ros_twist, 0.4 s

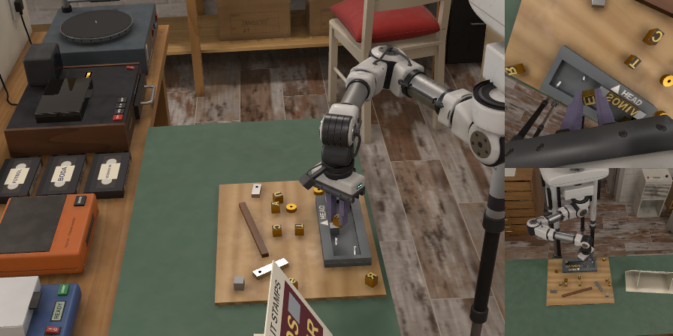R 582 -60 86, 0 0 -100, 53 -85 -1, 20. Base. Camera 1080 1266 1150, -19 -81 -55, -96 26 -5

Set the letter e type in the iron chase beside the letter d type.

twist: {linear: {x: -0.113, y: -0.187, z: -0.014}, angular: {x: 0.00, y: -0.01, z: 1.48}}
gripper: {position: 0.000}
cmd_vel: {linear: {x: 0.000, y: 0.000}, angular: {z: 0.000}}
